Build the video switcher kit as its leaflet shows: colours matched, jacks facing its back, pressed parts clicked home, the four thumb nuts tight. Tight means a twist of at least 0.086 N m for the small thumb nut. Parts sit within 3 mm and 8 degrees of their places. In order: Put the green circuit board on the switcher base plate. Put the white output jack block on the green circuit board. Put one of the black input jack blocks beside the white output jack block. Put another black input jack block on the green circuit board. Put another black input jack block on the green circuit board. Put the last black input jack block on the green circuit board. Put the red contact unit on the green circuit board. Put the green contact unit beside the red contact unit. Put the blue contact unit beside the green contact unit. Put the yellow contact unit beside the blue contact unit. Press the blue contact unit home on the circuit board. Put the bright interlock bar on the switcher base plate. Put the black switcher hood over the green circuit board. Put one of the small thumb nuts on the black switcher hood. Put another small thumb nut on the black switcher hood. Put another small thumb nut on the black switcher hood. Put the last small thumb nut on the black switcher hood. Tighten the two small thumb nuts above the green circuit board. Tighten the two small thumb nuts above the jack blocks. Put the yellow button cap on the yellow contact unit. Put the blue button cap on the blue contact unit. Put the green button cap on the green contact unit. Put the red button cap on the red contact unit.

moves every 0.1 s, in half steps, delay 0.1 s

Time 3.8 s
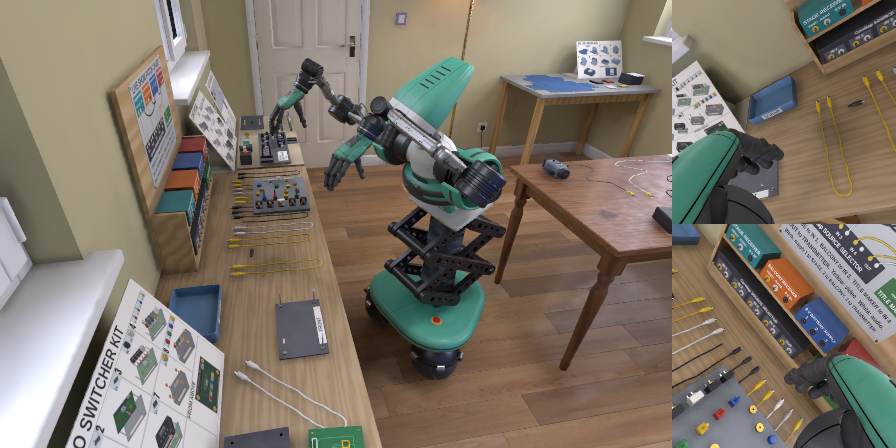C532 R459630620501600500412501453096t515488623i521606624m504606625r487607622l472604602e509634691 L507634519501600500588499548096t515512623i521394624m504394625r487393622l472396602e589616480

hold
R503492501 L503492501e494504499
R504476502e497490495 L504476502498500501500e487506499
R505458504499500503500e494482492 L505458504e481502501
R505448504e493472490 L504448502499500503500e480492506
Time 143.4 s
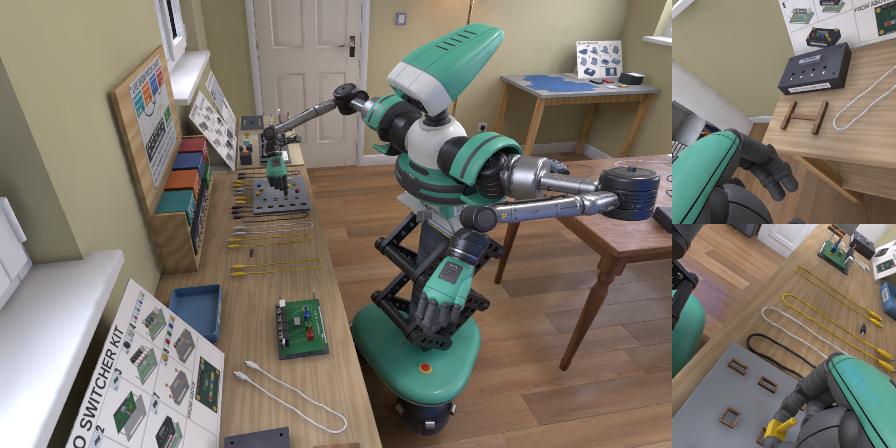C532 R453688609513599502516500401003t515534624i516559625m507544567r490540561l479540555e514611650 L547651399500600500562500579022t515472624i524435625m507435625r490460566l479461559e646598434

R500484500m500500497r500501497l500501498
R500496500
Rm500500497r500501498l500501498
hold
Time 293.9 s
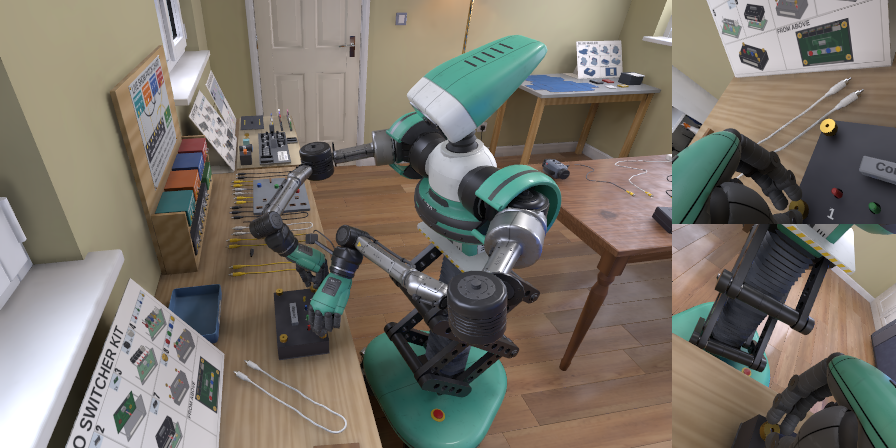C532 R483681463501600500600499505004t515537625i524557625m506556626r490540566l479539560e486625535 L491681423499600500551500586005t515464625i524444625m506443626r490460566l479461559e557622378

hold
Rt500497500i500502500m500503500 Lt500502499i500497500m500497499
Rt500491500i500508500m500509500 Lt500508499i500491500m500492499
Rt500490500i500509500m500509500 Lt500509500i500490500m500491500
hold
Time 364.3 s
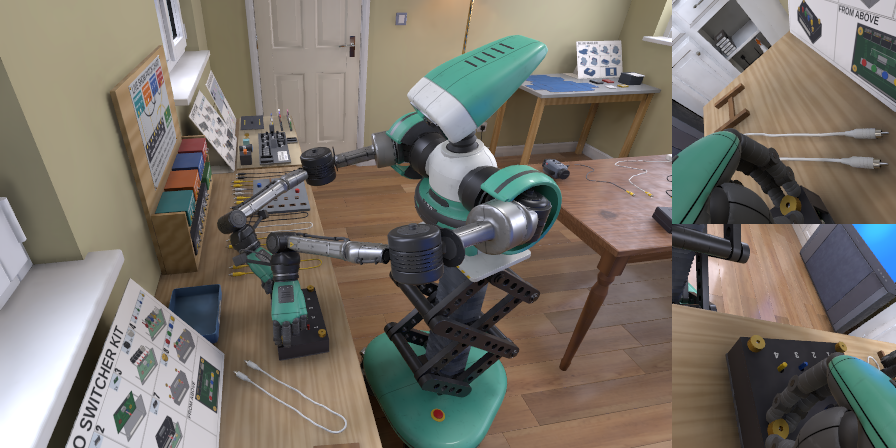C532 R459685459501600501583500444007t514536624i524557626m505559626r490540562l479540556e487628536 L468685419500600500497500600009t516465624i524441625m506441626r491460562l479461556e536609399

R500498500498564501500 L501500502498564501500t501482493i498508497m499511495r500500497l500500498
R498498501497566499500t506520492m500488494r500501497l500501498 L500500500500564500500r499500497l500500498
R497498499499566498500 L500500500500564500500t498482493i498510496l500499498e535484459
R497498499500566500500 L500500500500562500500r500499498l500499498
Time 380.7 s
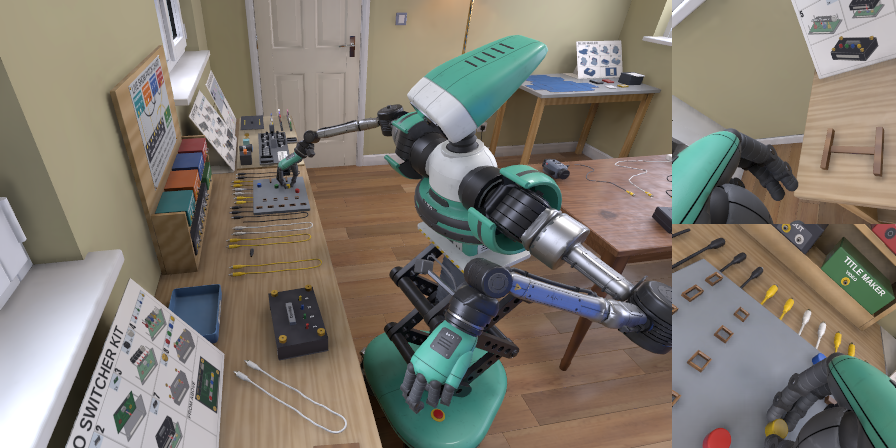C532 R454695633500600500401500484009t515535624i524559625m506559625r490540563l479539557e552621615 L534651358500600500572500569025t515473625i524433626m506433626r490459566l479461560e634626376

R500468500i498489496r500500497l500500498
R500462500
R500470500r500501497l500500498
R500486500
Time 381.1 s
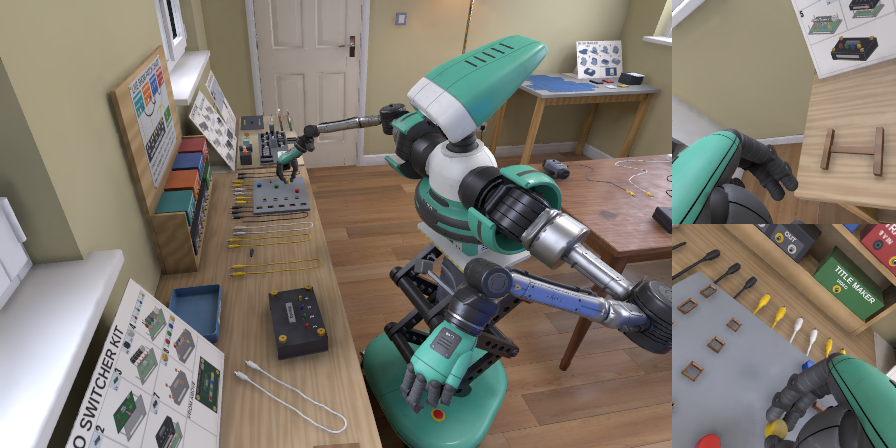C532 R454688633500600500401500484008t515535624i525558625m507559625r490540559l479540554e554619615 L534651358500600500572500569025t515473625i524433626m506433626r490459566l479461560e634626376

Rr500501498l500501498
hold
Rr499501499l500501499
R499482498
R499456496
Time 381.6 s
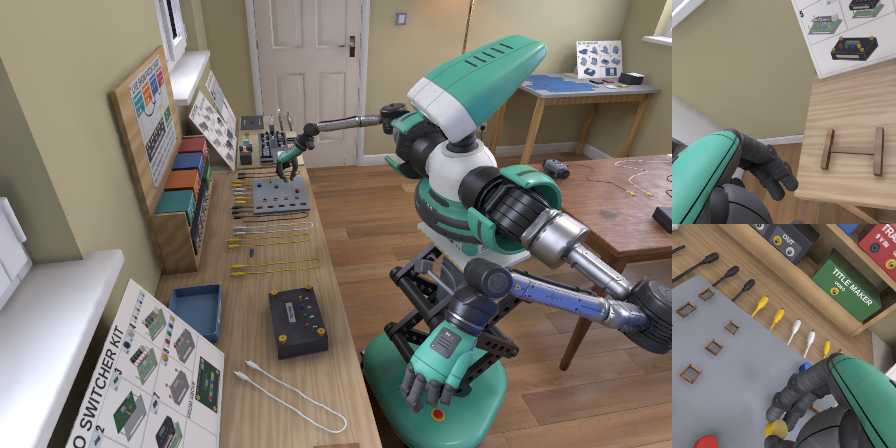C532 R454687633500600500401500484008t515535624i525558625m507559625r490541557l478541552e555619615 L534651358500600500572500569025t515473625i524433626m506433626r490459566l479461560e634626376

R497442475r500501499l500501499
R493444444
R487462414
R482482396e503492501
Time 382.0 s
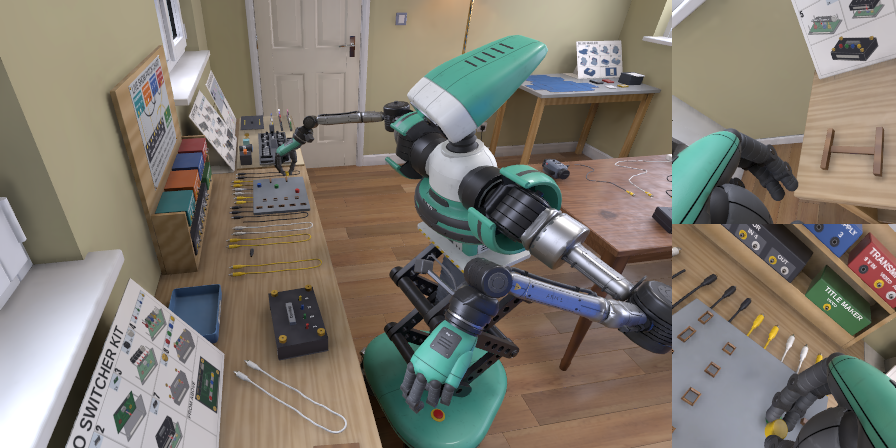C532 R453677627500600500401500484008t515535624i525558625m507559625r490542556l478542551e557617615 L534651358500600500572500569025t515473625i524433626m506433626r490459566l479461560e634626376

R481496389500498500500e493496500
R482500386e483494500
R482502386e474496498
R482498386498498501500
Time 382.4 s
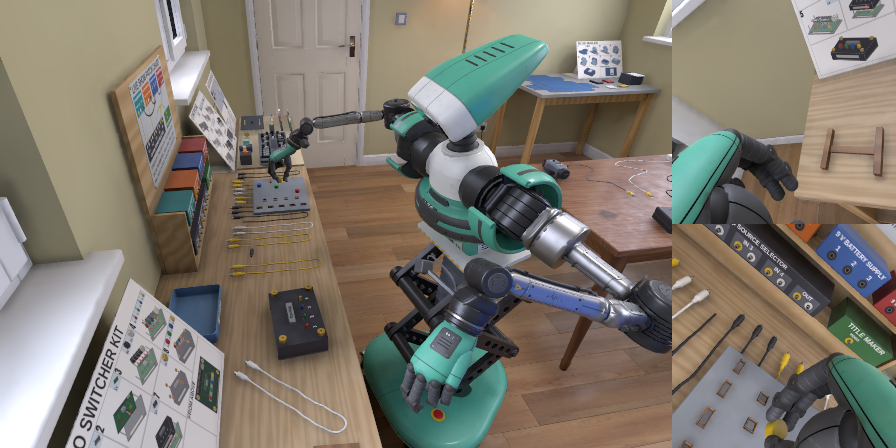C532 R449675602500600501401500483008t515535624i525558625m507559625r490542556l478542551e554615615 L534651358500600500572500569025t515473625i524433626m506433626r490459566l479461560e634626376

R484500385
R485498387
R489500386499498498500
R492500386
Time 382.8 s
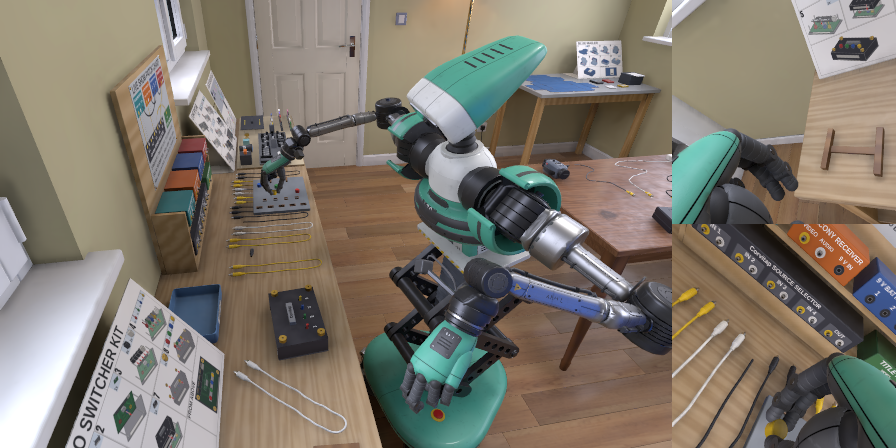C532 R445675580500600500402500483008t515535624i525558625m507559625r490542556l478542551e548614614 L534651358500600500572500569025t515473625i524433626m506433626r490459566l479461560e634626376

R496500386
R501500385498498501500
R505500385
R509500387
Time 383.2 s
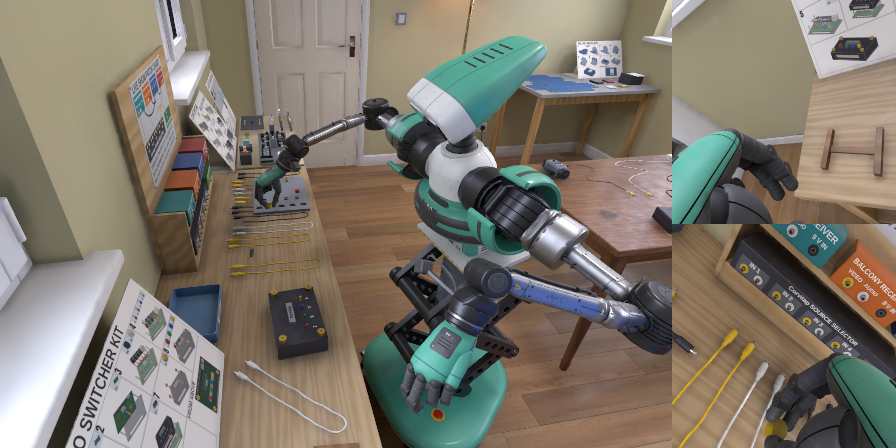C532 R444676556500600500402500482008t515535624i525558625m507559625r490542556l478542551e536614612 L534651358500600500572500569025t515473625i524433626m506433626r490459566l479461560e634626376

R515500388
R519500387500498500500e429502464
R522498388e429498457
R528498389500498500500e430500451
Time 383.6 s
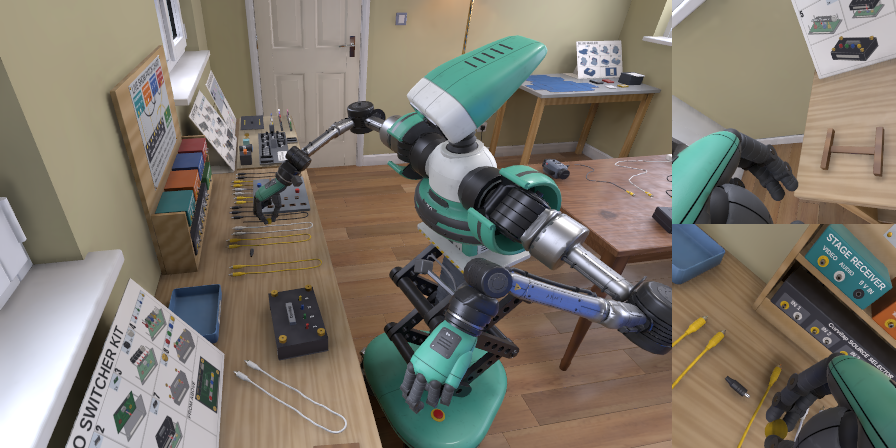C532 R447676532500600500402500481008t515535624i525558625m507559625r490542556l478542551e522615605 L534651358500600500572500569025t515473625i524433626m506433626r490459566l479461560e634626376

R533502390e430502448
R534500391e430504437
R538500393500498500500e433502432
R541498394
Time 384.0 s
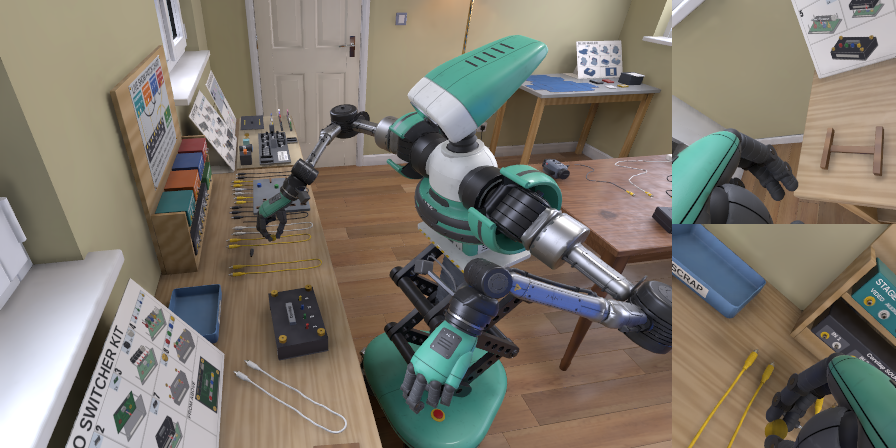C532 R453676509500600500402500480008t515535624i525558625m507559625r490542556l478542551e507615594 L534651358500600500572500569025t515473625i524433626m506433626r490459566l479461560e634626376

R545500396
R544498394
R544500394500498500500e450502403
R544500394e457500399
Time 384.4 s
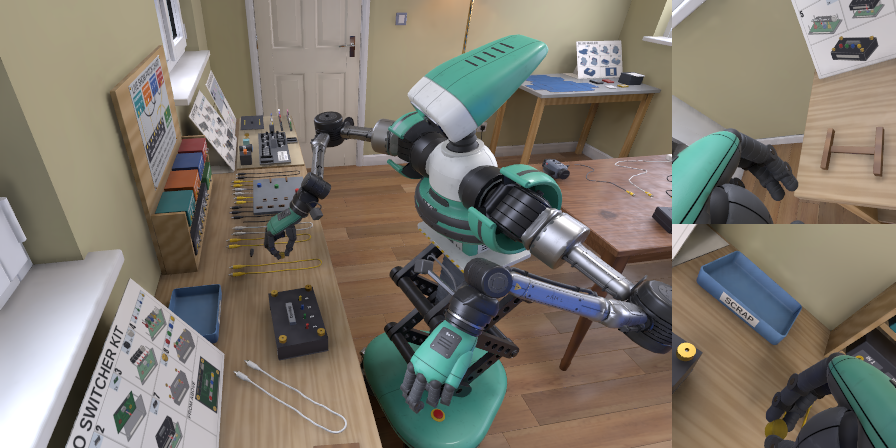C532 R463676483500600500402500479008t515535624i525558625m507559625r490542556l478542551e491617571 L534651358500600500572500569025t515473625i524433626m506433626r490459566l479461560e634626376

R545500396e466504397
R544502399499498498500e474508396
R533510421
R519524453
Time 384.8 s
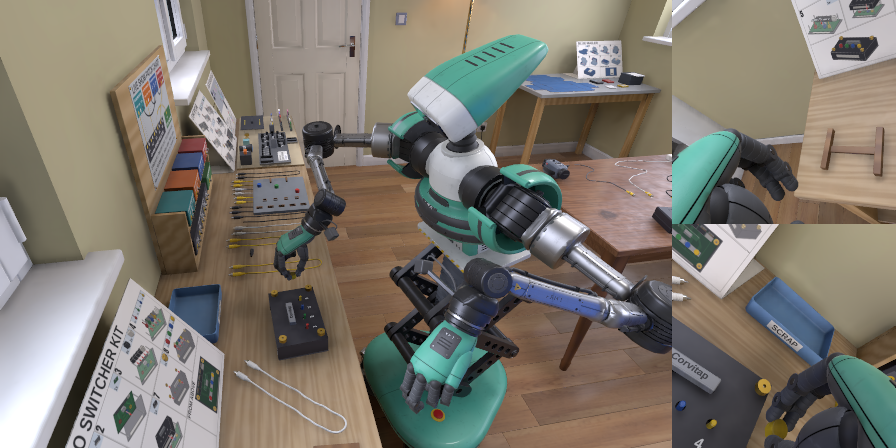C532 R472676462500600500402501478008t515535624i525558625m507559625r490542556l478542551e486618551 L534651358500600500572500569025t515473625i524433626m506433626r490459566l479461560e634626376

R508524480498500501500
R504514495
hold
hold
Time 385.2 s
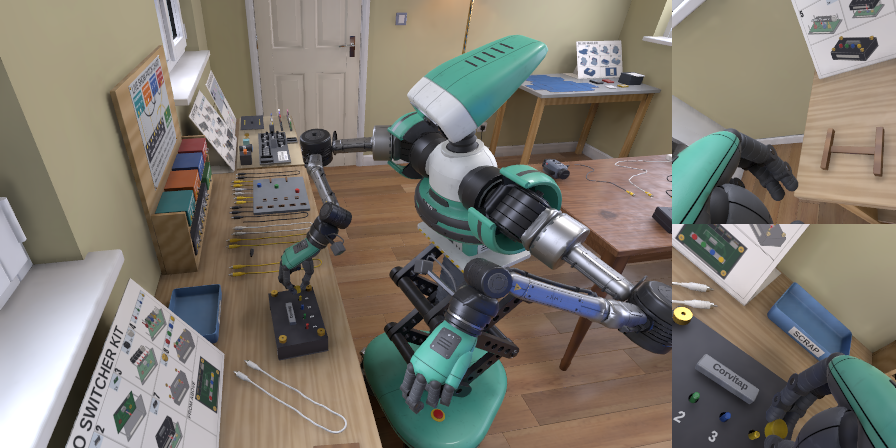C532 R474680458500600500402500478008t515535624i525558625m507559625r490542556l478542551e486620547 L534651358500600500572500569025t515473625i524433626m506433626r490459566l479461560e634626376

R502500499
R509506492i497489496r500501499
R513512484500498500500
R509512489
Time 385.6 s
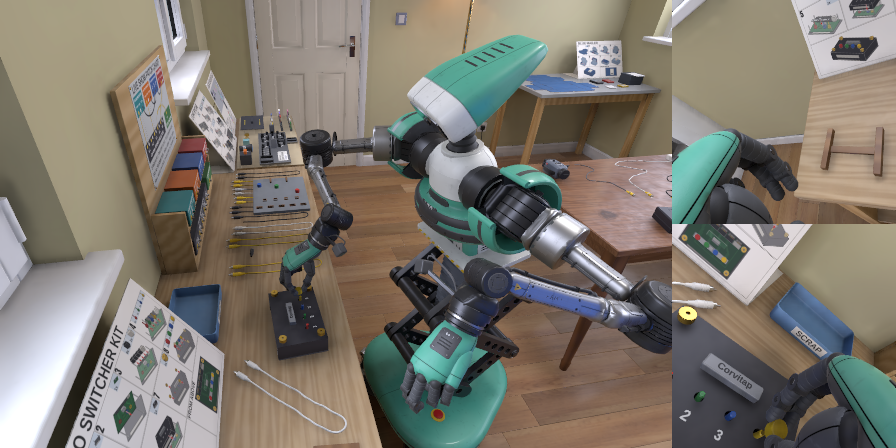C532 R475681456500600500403500478008t515535624i525558625m507559625r490542556l478542551e486620547 L534651358500600500572500569025t515473625i524433626m506433626r490459566l479461560e634626376

R501508497
R497506502
R498506504
R499506503
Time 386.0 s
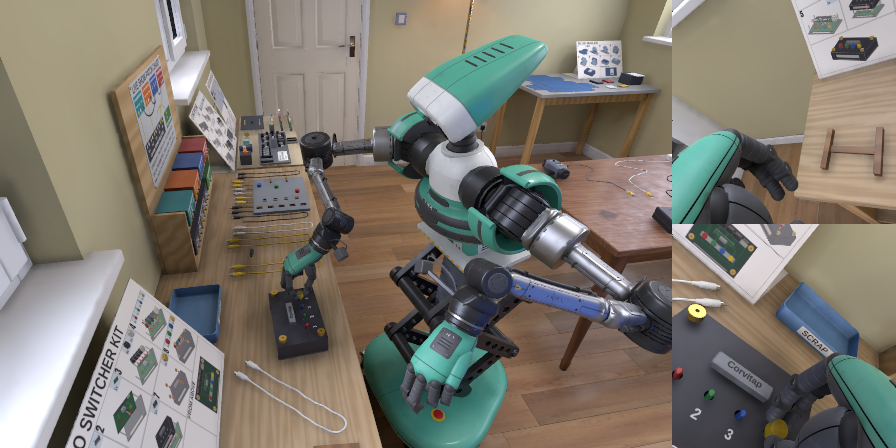C532 R476683456500600500403500477008t515535624i524558625m507559625r490543555l478542551e486622545 L534651358500600500572500569025t515473625i524433626m506433626r490459566l479461560e634626376

R500508500
R500506500
R500502500
hold
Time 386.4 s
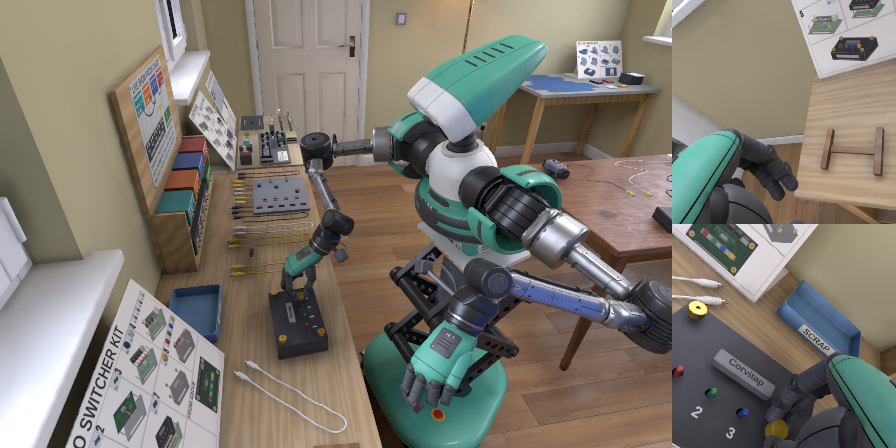C532 R476684456500600500403500477008t515535624i524558625m507559625r490543555l478542551e486622545 L534651358500600500572500569025t515473625i524433626m506433626r490459566l479461560e634626376

hold
R500508500
R500514500t502521492i497488495
R500516500
R500518500502500499500
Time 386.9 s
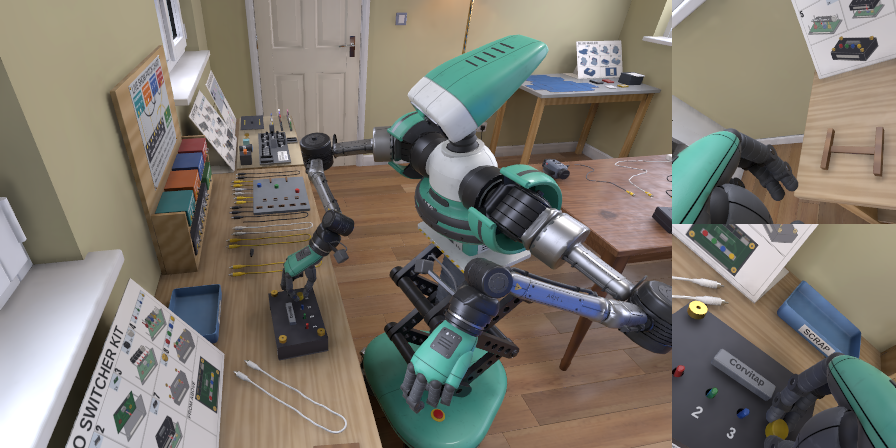C532 R476685455500600499403499477008t515534624i524557625m507558625r490543555l478542551e486623545 L534651358500600500572500569025t515473625i524433626m506433626r490459566l479461560e634626376

hold
hold
R499508503
R499502503
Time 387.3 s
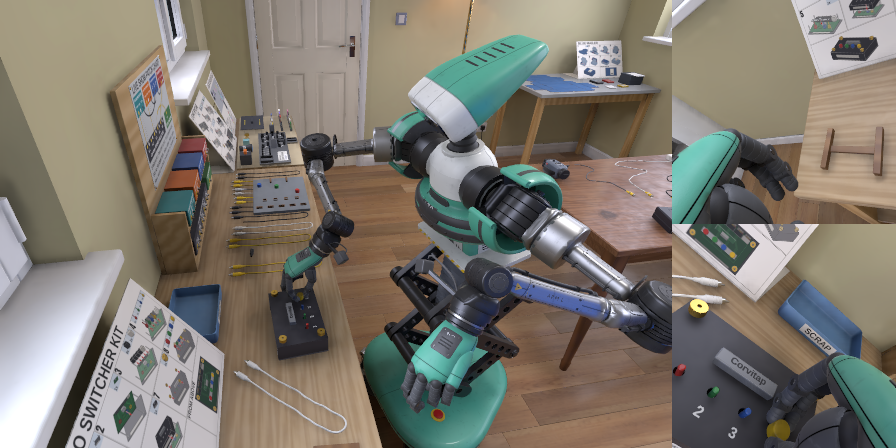C532 R476685455500600500403500477008t515534624i524557625m506558624r490543555l478542551e486623545 L534651358500600500572500569025t515473625i524433626m506433626r490459566l479461560e634626376

R501500502e499492498
hold
R501502502
hold
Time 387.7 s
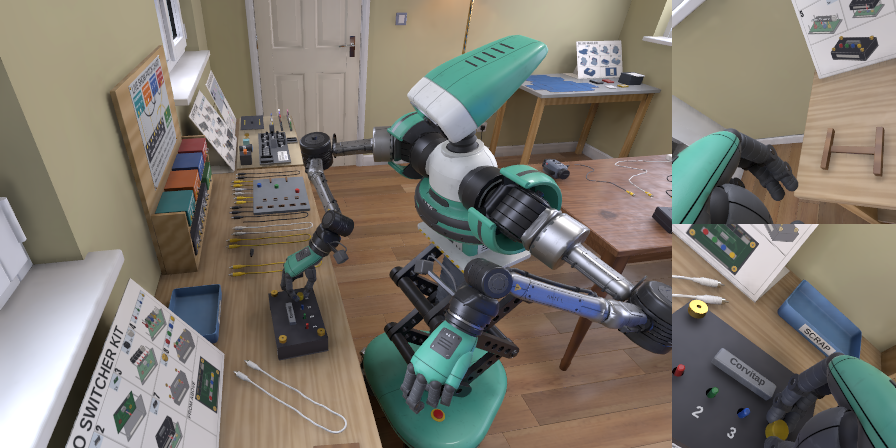C532 R476685455500600500403500477009t515534624i524557625m507558625r490543555l478542551e486622545 L534651358500600500572500569025t515473625i524433626m506433626r490459566l479461560e634626376

hold
Rt501511496i499494498m500495498
Rt500501500i500499500m500499500
Rt500499500i500501500m500501500
Rt500499500i500502500m500502500
Rt500498500i499502500m500502500
Rt500497500i500503500m500503500
R500500500t500496500i500504500m500504500
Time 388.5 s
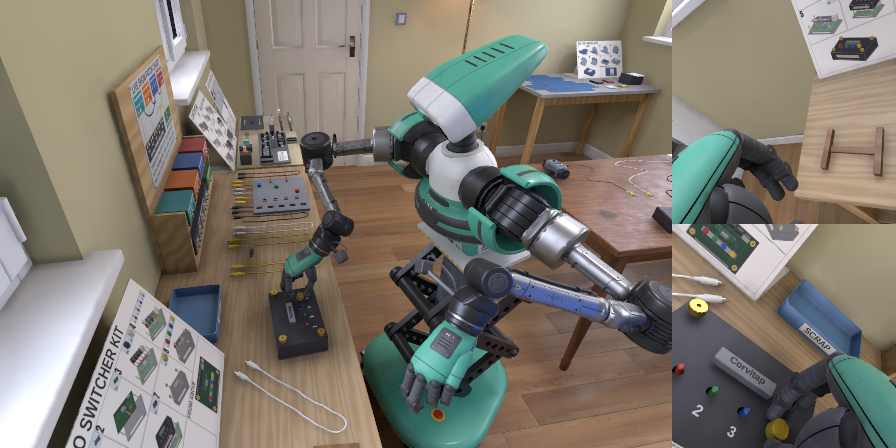C532 R476685456500600500403500477014t515531624i524560625m507561625r490543555l478542551e486622545 L534651358500600500572500569025t515473625i524433626m506433626r490459566l479461560e634626376

hold
Rt500499500m500501500r500499502l500499501
Rm500501500r500499504l501498503
Ri499501500r500498507l501498506
